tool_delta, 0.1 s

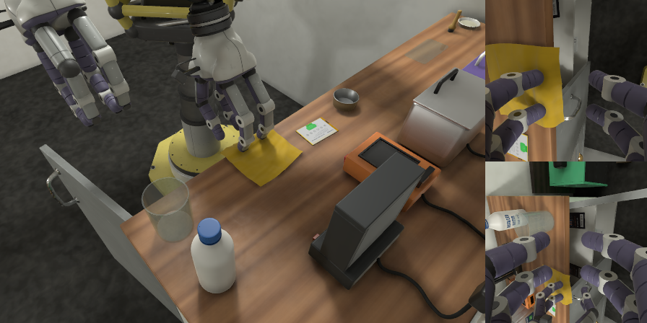R -268 399 491, 41 79 -46, -52 61 59, 46, tips 29 -36 235, 29 36 234, -29 36 234, -29 -36 234. L -15 552 581, 21 95 -25, -62 33 72, 66, tips 29 45 234, 29 -46 235, -29 -46 234, -29 45 234. Camera 1361, -1 75 66, 100 1 0

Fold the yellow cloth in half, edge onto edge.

R500500500500500500501t500500500i500500499m500500499r500500500 L498502500501500502497t500501500i500503500m500504500r500500500
